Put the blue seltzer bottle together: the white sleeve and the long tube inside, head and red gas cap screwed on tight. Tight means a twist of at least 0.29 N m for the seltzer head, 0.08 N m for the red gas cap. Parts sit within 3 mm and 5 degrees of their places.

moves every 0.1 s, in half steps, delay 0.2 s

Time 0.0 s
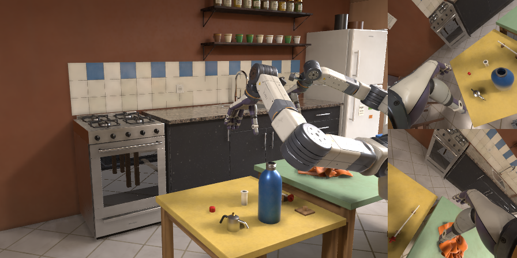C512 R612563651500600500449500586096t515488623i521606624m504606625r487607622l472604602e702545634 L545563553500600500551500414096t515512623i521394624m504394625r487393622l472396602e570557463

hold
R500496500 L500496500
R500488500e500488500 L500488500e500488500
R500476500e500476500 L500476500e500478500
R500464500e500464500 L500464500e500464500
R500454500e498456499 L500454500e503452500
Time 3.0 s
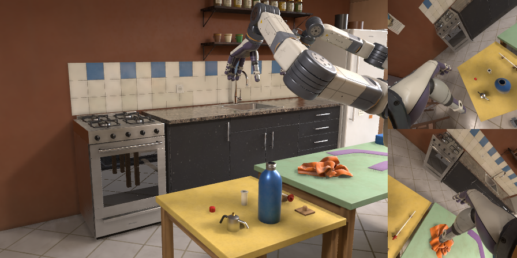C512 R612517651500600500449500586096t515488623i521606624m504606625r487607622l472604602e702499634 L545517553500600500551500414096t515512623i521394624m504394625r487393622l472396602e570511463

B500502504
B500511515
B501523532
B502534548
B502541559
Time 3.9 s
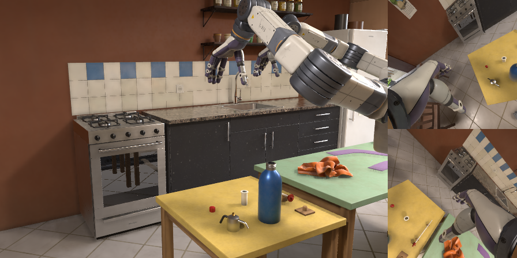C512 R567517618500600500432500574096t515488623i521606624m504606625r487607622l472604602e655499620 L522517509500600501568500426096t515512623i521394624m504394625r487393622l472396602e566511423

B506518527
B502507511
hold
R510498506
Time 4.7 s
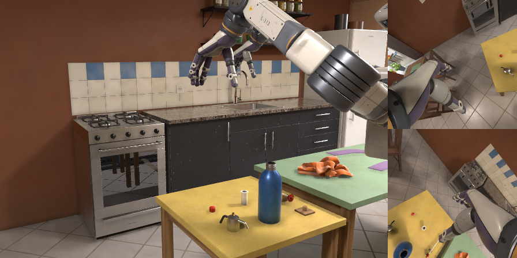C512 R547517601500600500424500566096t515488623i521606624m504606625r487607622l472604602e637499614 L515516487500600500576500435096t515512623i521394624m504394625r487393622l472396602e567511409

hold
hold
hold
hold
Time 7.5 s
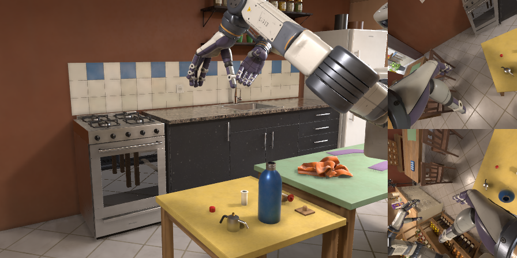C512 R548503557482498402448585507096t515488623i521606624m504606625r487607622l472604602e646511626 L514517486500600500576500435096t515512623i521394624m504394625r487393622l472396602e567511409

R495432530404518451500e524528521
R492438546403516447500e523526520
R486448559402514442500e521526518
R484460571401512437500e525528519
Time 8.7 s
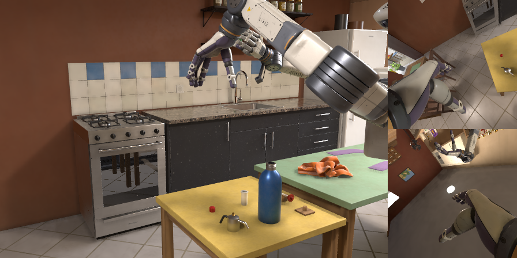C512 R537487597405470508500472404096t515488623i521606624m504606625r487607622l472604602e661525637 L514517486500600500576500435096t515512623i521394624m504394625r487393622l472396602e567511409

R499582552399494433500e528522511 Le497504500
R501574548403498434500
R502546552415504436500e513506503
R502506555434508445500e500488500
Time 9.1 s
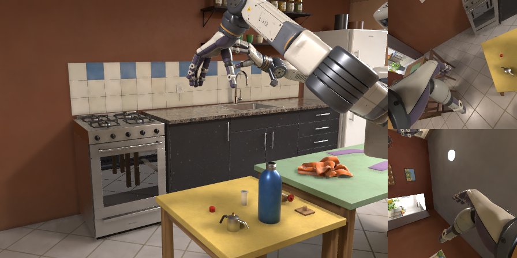C512 R536505609403524506476420445096t515488623i521606624m504606625r487607622l472604602e666530639 L514517486500600500576500435096t515512623i521394624m504394625r487393622l472396602e566512409

R505470552454508452500e493478496
R510452543472506459500e482474493
R513450530482502463500e477468490
R515464519490496465500e475466489
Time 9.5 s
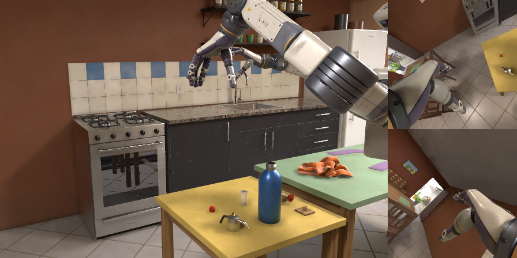C512 R537506619418557493444419483096t515488623i521606624m504606625r487607622l472604602e665527638 L514517486500600500576500435096t515512623i521394624m504394625r487393622l472396602e566511409

R513484506499492465500e475472486
R511508496507488464500e466478484
R508526491514484462500e462484480
R506540487517480462500e460486479
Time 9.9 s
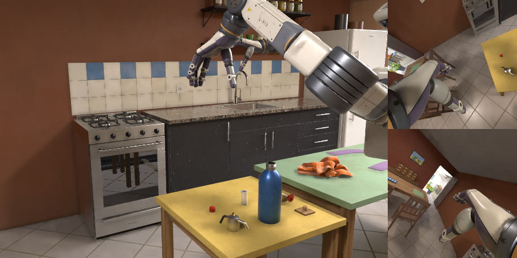C512 R541501622435575487427434485096t515488623i521606624m504606625r487607622l472604602e660521636 L514517486500600500576500435096t515512623i521394624m504394625r487393622l472396602e566511409

R506548484519478463500e459486477
R510548482520476465500e460490476
R513546482520476467500e464488477
R516540482518476470500e464492477
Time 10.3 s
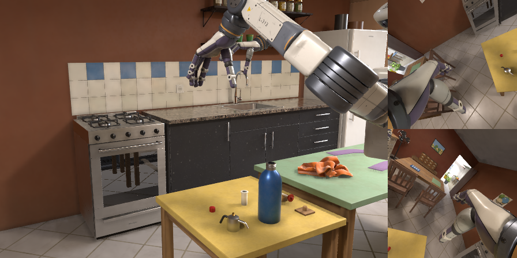C512 R543510619458590489416457467096t515488623i521606624m504606625r487607622l472604602e651519631 L514517486500600500576500435096t515512623i521394624m504394625r487393622l472396602e566511409

R517536483514476472500
R519532485512476474500
R520526486511478478500
R520522486510478479500e476494482
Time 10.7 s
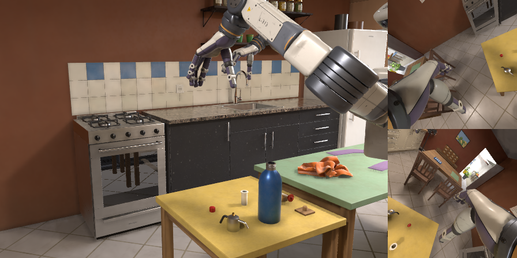C512 R547518616479598494416479450096t515488623i521606624m504606625r487607622l472604602e645517627 L514517486500600500576500435096t515512623i521394624m504394625r487393622l472396602e566511409

R519518487507480482500e478498483
R516514488506484484500e478500483
R514510491503486487500e485496487
R511508494502488489500
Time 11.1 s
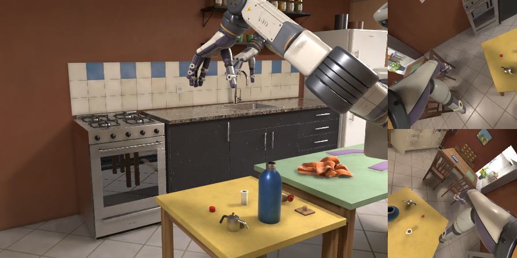C512 R552523613492600498423493437096t515488623i521606624m504606625r487607622l472604602e641517624 L514517486500600500576500435096t515512623i521394624m504394625r487393622l472396602e566511409

R508506497502492491500
R505504497501494496500
hold
hold
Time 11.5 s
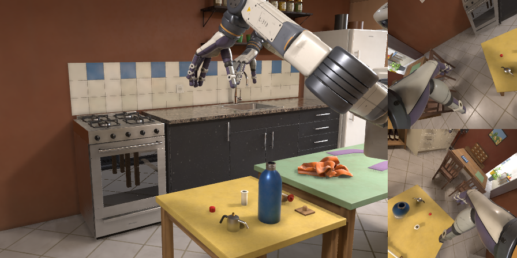C512 R554524612500600500427500431096t515488623i521606624m504606625r487607622l472604602e639516622 L514517486500600500576500435096t515512623i521394624m504394625r487393622l472396602e566511409

hold
R500526500501500498500 L508518518507502495500
R500554500 L520538538513502488500
R500584500 L528560559519504482500
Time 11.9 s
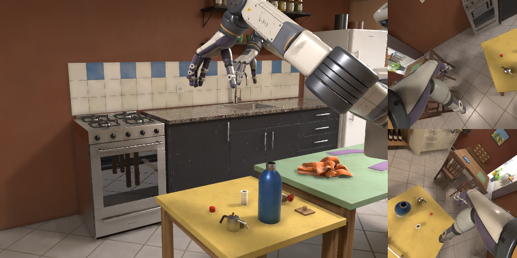C512 R554524612500600500428500431096t515488623i521606624m504606625r487607622l472604602e639517623 L514517487500600500576500435096t515512623i521394624m504394625r487393622l472396602e566512409

R500602503 L533572571524504478500
R500610503 L535576578525506477500
R502610501 L538576578527506475500
R500610500 L539578577527506475500
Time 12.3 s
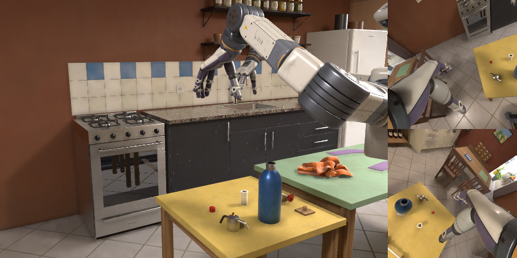C512 R555542612500600500428501431096t515488623i521606624m504606625r487607622l472604602e643530627 L520529499513598514574500433096t515512623i521394624m504394625r487393622l472396602e561524410

R500612500e523560510 L539578577527504475500
R500612500 L537578580527504475500
R502614501 L538580581527506475500
R502612501 L538580581527506475500
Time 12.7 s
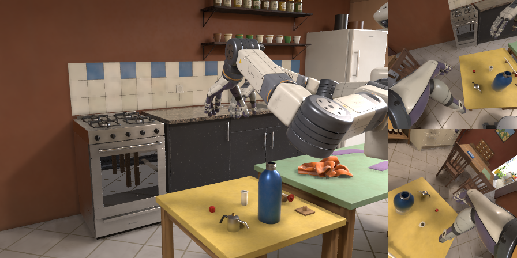C512 R554564612500600500428501431096t515488623i521606624m504606625r487607622l472604602e647542629 L529544515530591530571500430096t515512623i521394624m504394625r487393622l472396602e558537413

R502612501 L538580581525504474500
R500610500 L537578580525504474500
R500612500e511548491 L540580579525506474500
R500612500 L538580578525506474500
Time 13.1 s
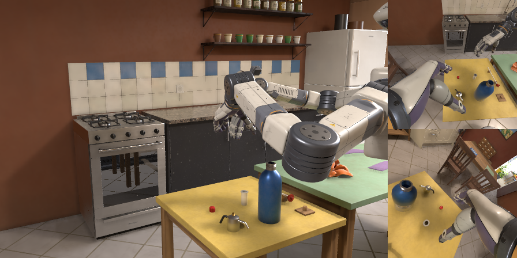C512 R555586612501600500428500431096t515488623i521606624m504606625r487607622l472604602e649554627 L537560532546577543569500427096t515512623i521394624m504394625r487393622l472396602e556554420

R502614501 L538582578524504473500
R500610500 L535586573524504473500
R500610500 L531596564524504473500
R500610500 L523608547525504471500
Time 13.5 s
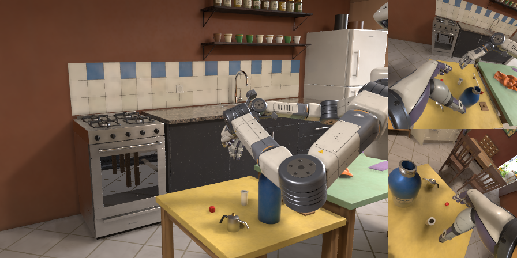C512 R555609612501600500428500430096t515488623i521606624m504606625r487607622l472604602e650564624 L546575548561559553565500424096t515512623i521394624m504394625r487393622l472396602e559575430

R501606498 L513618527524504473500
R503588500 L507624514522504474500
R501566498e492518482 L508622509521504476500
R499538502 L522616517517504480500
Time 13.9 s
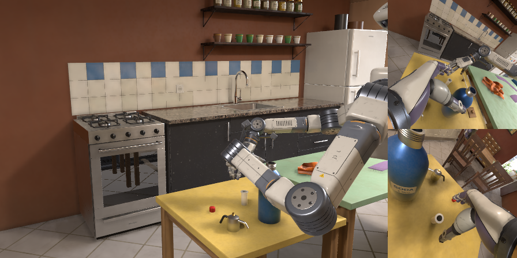C512 R555630612501600500428500430096t515488623i521606624m504606625r487607622l472604602e649572618 L550596557572537558563500422096t515512623i521394624m504394625r487393622l472396602e571593439

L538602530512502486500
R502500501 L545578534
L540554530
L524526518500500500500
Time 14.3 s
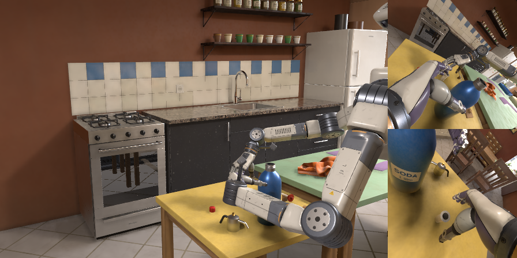C512 R555637612500600500428500431096t515488623i521606624m504606625r487607622l472604602e648573617 L556618561578521560561500421096t515512623i521394624m504394625r487393622l472396602e583604448

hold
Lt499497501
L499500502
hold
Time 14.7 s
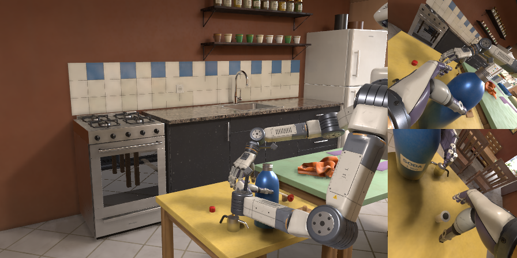C512 R555637612500600500428500431096t515488623i521606624m504606625r487607622l472604602e648573617 L560623564578520559561500421096t516514623i521394624m504394625r487393622l472396602e585606450

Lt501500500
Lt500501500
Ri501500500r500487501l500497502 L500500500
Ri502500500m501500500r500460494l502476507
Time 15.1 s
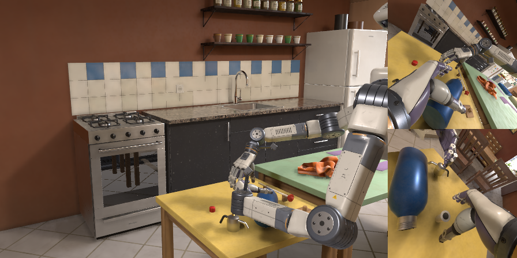C512 R555637612500600500428500431096t515488623i521606624m504606625r487607622l472604602e648573617 L560623564578520560561500421096t515512623i521394624m504394625r487393622l472396602e585606450

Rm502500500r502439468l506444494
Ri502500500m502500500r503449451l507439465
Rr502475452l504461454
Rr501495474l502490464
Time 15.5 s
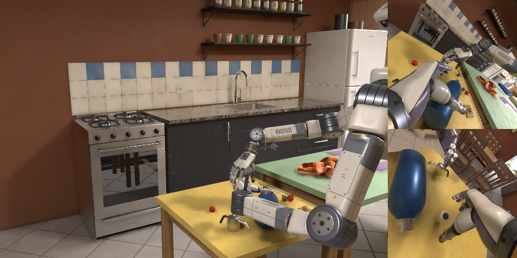C512 R555637612500600500428500431096t515488623i523606624m505606625r488553604l476562605e648573617 L560623564578520560561500421096t515513623i521394624m504394625r487393622l472396602e585606450

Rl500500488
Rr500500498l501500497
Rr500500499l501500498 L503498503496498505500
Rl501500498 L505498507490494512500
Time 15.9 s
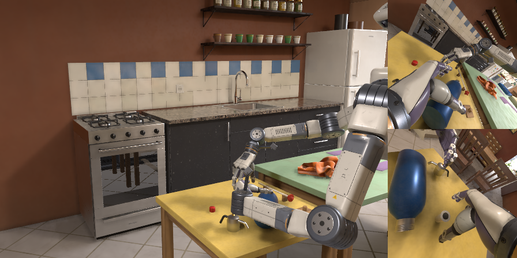C512 R555637612500600500428500431096t515488623i524605624m506606625r490540567l478538562e648573617 L560623564578520560561500421096t515513623i521394624m504394625r487393622l472396602e585606450

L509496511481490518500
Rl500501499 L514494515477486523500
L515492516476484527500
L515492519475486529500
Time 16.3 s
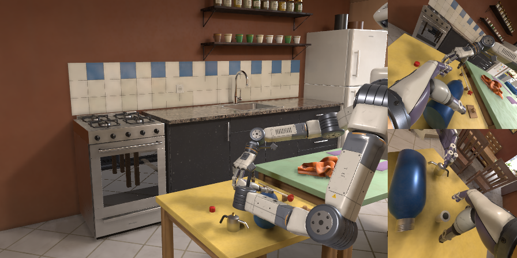C512 R555637612500600500428500431096t515488623i524605624m506606625r490540566l479538561e648573617 L561623566572532561565499424096t515513623i521394624m504394625r487393622l472396602e582603446

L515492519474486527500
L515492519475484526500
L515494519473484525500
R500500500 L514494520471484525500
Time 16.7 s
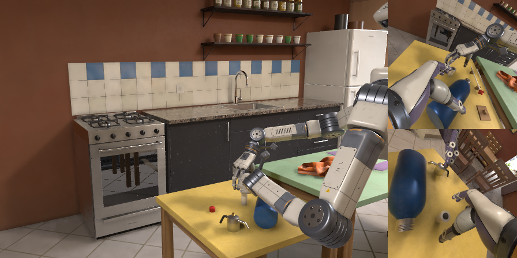C512 R555637612500600500428500431096t515488623i524605624m506606625r490540566l479539560e648573617 L564622569558555560572499431096t515513623i521394624m504394625r487393622l472396602e579601445

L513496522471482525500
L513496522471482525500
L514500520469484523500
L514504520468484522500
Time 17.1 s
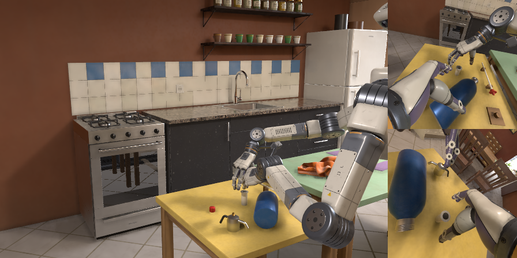C512 R555637612500600500428500431096t515488623i524605624m506606625r490540566l479539560e648573617 L566622573540575553580500440096t515513623i521394624m504394625r487393622l472396602e585607455

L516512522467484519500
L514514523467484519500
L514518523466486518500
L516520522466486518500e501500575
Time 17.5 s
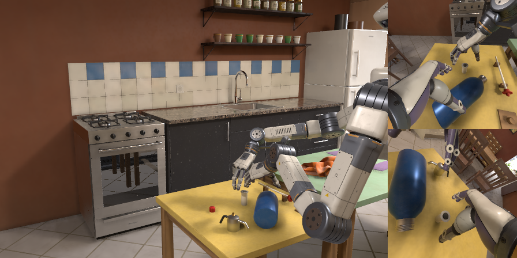C512 R555637612500600500428500431096t515488623i524605624m506606625r490540566l479539560e648573617 L568624576523589539586499449096t515513623i521394624m504394625r487393622l472396602e588610469

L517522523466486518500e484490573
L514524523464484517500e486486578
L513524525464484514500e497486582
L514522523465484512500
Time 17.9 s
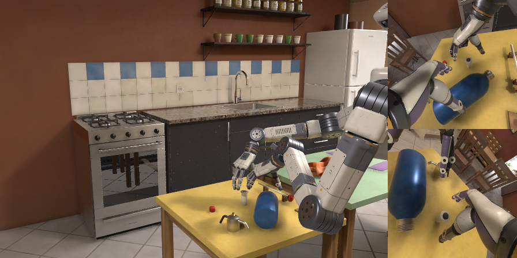C512 R555637612500600500428500431096t515488623i524605624m506606625r490540566l479539560e648573617 L571628580509598519591500458096t515513623i521394624m504394625r487393622l472396602e587609484

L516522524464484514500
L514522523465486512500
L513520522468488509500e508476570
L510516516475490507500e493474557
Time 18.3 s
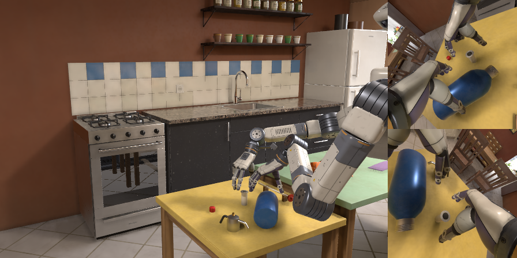C512 R555637612500600500428500431096t515488623i524605624m506606625r490540566l479539560e648573617 L573633584498600495595500469096t515513623i521394624m504394625r487393622l472396602e590606500

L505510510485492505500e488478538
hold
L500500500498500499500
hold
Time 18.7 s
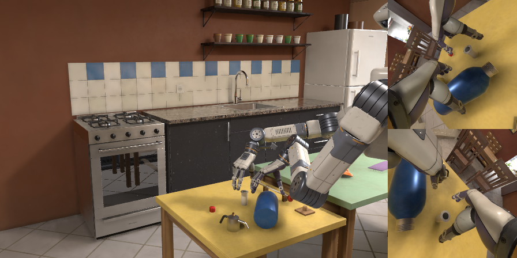C512 R555637612500600500428500431096t515488623i524605624m506606625r490540566l479539560e648573617 L575635586494598480597500476096t515513623i521394624m504394625r487393622l472396602e589602508

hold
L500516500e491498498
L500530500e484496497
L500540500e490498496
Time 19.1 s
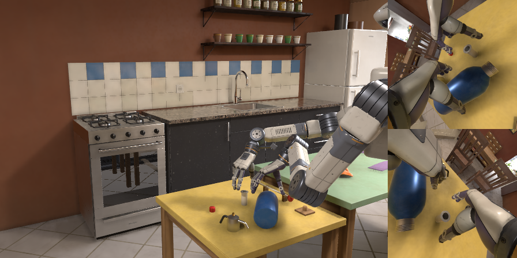C512 R555637612500600500428500431096t515488623i524605624m506606625r490540566l479539560e648573617 L575636586495598480597500475096t515513623i521394624m504394625r487393622l472396602e588602508

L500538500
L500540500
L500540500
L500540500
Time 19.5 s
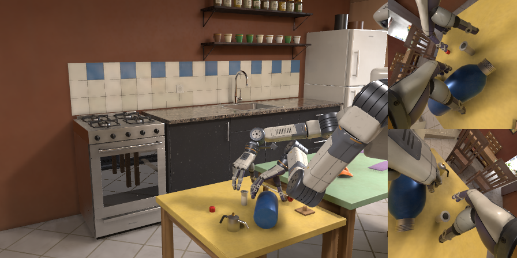C512 R555637612500600500428500431096t515488623i524605624m506606625r490540566l479539560e648573617 L575643586495598479597500475096t515513623i521394624m504394625r487393622l472396602e588602507

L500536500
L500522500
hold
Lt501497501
